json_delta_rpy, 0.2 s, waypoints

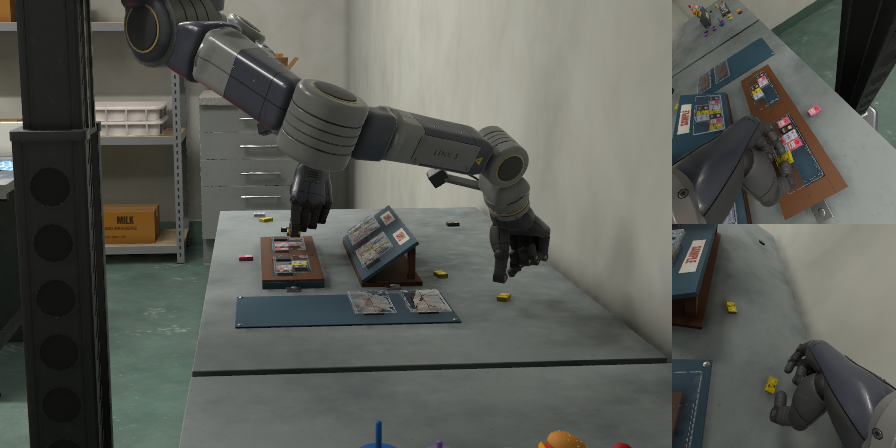R 578 -157 30, 0 0 -100, 55 83 0, 17, tips 17 24 107, 18 69 108, 7 43 74, -10 40 66, -21 39 59. L 263 214 33, -19 21 -96, 4 98 20, 4, tips 17 -33 106, 18 -60 109, 6 -44 65, -10 -42 57, -22 -41 52. Base. Camera 191 -1601 407, 8 98 -19, 100 -8 0

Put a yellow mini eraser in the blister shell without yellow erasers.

{"right": {"position": {"x": -3.8, "y": 2.6, "z": -8.7}, "rotation": {"roll": 0.0, "pitch": 0.1, "yaw": 2.0}, "index": {"index_x": 0.0, "index_y": -0.5, "index_z": 0.1}, "middle": {"middle_x": 0.0, "middle_y": 0.0, "middle_z": -0.8}, "little": {"little_x": 0.0, "little_y": -0.3, "little_z": -0.6}}, "left": {"position": {"x": -0.1, "y": 0.3, "z": -7.4}, "grip": 0.00, "thumb": {"thumb_x": -0.4, "thumb_y": -2.3, "thumb_z": -2.2}, "index": {"index_x": 1.3, "index_y": 4.1, "index_z": -2.8}, "middle": {"middle_x": 0.0, "middle_y": -0.1, "middle_z": 0.0}, "ring": {"ring_x": -0.1, "ring_y": -0.2, "ring_z": -0.3}, "little": {"little_x": 0.4, "little_y": 0.0, "little_z": 0.0}}}
